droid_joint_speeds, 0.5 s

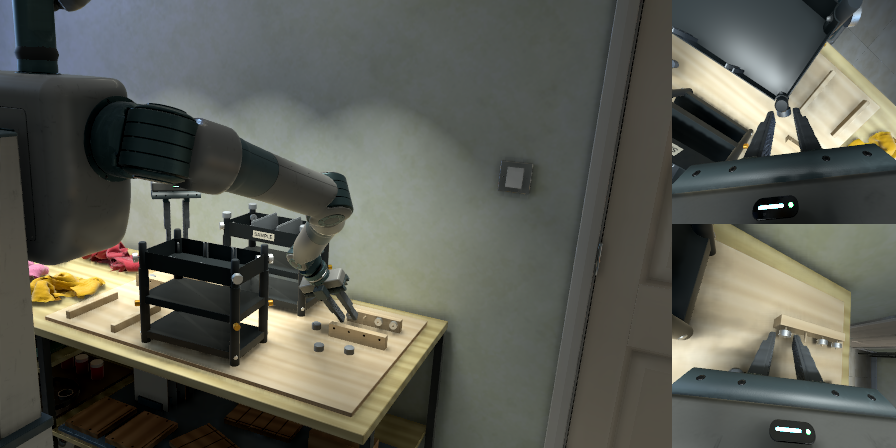R joints 72 17 -120 59 46 -54 69, 806 -260 821, 50 -33 -80, 1 -92 38, 32. L joints 69 37 -74 101 77 -95 -73, 597 182 1027, -4 -5 -100, -72 70 0, 34. Torso joints 867. Base. Camera -626 -879 1511, 87 41 -26, 44 -90 5

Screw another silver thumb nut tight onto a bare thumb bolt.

[0.00, 0.03, 0.00, 0.07, -0.05, -0.02, 0.06, 1.00, 0.00, 0.00, 0.00, 0.00, 0.00, 0.00, 0.00, 1.00, 0.000, 0.000, 0.000, 0.000]
